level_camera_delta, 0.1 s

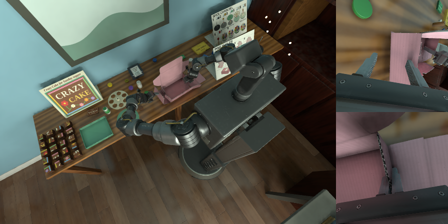R 99 1202 848, -20 93 30, 82 0 57, 3. L -183 1130 654, 41 75 52, 75 -60 28, 67. Base. Camera 1219, -5 91 41, 100 6 0

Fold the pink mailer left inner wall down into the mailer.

R500510500499500499502 L535508521512503494512 B500500500
